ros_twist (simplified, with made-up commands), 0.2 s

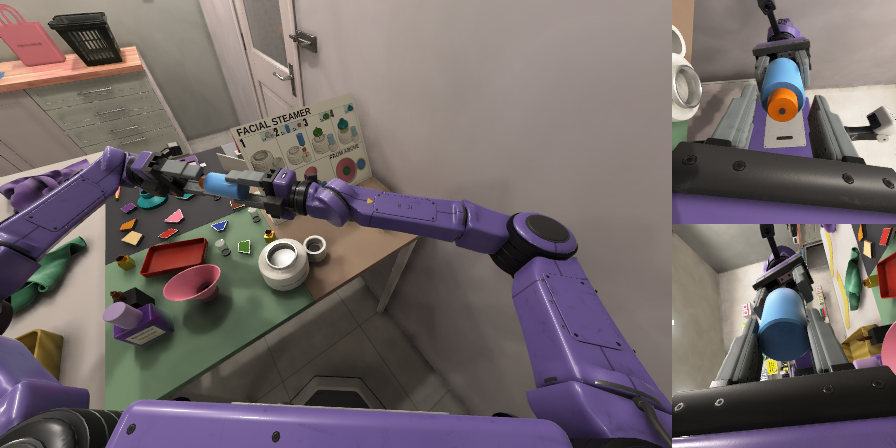R 474 219 261, 17 99 1, -6 2 -100, 45. L 488 295 263, -18 -98 -1, -26 4 96, 52. Base. Camera 127 3 567, 64 2 -77, 4 -100 0

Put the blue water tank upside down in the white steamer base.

right_twist: {linear: {x: 0.000, y: 0.000, z: 0.000}, angular: {x: 0.00, y: 0.00, z: 0.00}}
right_gripper: {position: 0.040}
left_twist: {linear: {x: 0.014, y: 0.072, z: 0.000}, angular: {x: 0.00, y: 0.00, z: 0.00}}
left_gripper: {position: 0.052}
cmd_vel: {linear: {x: 0.000, y: 0.000}, angular: {z: 0.00}}
